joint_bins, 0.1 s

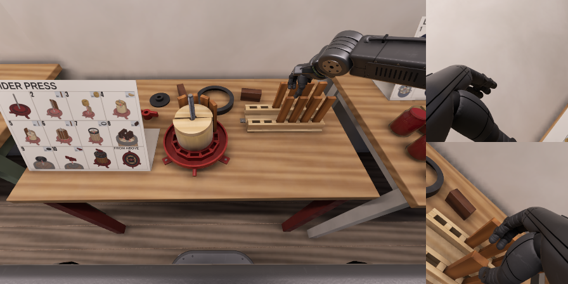R joints 111 51 -122 95 72 -47 54, 611 -265 192, 0 1 -100, 100 1 0, 32, tips 12 16 104, 20 61 105, 5 61 105, -8 33 56, -18 32 50. L joints 85 106 -65 114 126 -37 -25, 451 404 419, 55 -27 -79, -71 34 -62, 81, tips 13 10 103, 18 -89 104, 3 -90 105, -11 -90 102, -24 -88 86. Torso joints 685. Base. Head 0 54. Camera 125 1 585, 58 0 -81, 0 -100 0

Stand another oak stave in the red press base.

128 128 128 128 128 128 128 73 129 132 127 127 125 127 128 125 127 128 128 127 128 128 128 128 128 128 128 128 128 128 255 128 128 128 128 128 128 128 128 128 128 128 128 128 128 128 128 128 128 128 128 128
